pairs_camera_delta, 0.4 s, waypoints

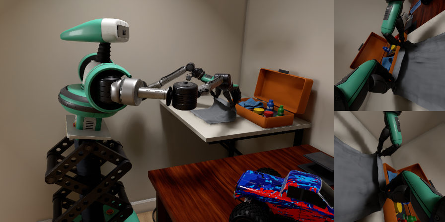R 345 -41 1471, 39 82 41, 23 -52 82, 0, tips 14 40 126, 21 53 126, 3 49 126, -12 47 122, -28 49 109. L 285 -89 1612, 34 85 41, -84 9 53, 0, tips 15 -38 125, 21 -52 126, 4 -49 127, -13 -47 121, -27 -49 109. Base. Camera 498, 1 -95 -31

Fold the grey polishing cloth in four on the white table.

R: position x=-13 y=-14 z=-9 rotation rx=+0.4 ry=+0.2 rz=-0.4 grip=+1 thumb thumb_x=+1 thumb_y=+15 thumb_z=-5 index index_x=-1 index_y=-8 index_z=-3 middle middle_x=+1 middle_y=-3 middle_z=-2 ring ring_x=+0 ring_y=+0 ring_z=+0 little little_x=+0 little_y=+0 little_z=+0 | L: position x=-14 y=-12 z=-9 thumb thumb_x=+1 thumb_y=-13 thumb_z=-4 index index_x=-1 index_y=+8 index_z=-3 middle middle_x=+1 middle_y=+6 middle_z=-3 ring ring_x=+0 ring_y=-1 ring_z=+0 little little_x=-1 little_y=+1 little_z=+0 | base forward=+0 left=+0 turn_left=+0.0
